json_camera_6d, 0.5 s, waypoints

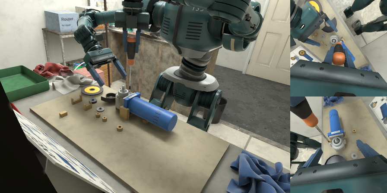R -123 -70 751, 56 82 -9, -61 33 -72, 110. L -49 -170 699, -7 88 47, 100 5 4, 29. Base. Camera 438, 7 -88 -47
{"right": {"position": [-0.123, -0.070, 0.751], "rotation": [0.561, -0.458, -0.690, -0.611, 0.334, -0.718], "gripper": 0.110}, "left": {"position": [-0.049, -0.170, 0.699], "rotation": [-0.014, -0.472, 0.881, 0.998, 0.053, 0.044], "gripper": 0.029}, "base": [0.000, 0.000, 0.000]}

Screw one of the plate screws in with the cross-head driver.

{"right": {"position": [-0.122, -0.069, 0.751], "rotation": [0.561, -0.458, -0.689, -0.611, 0.333, -0.718], "gripper": 0.110}, "left": {"position": [-0.049, -0.171, 0.699], "rotation": [-0.880, -0.280, 0.384, 0.470, -0.387, 0.793], "gripper": 0.000}, "base": [0.000, 0.000, 0.000]}
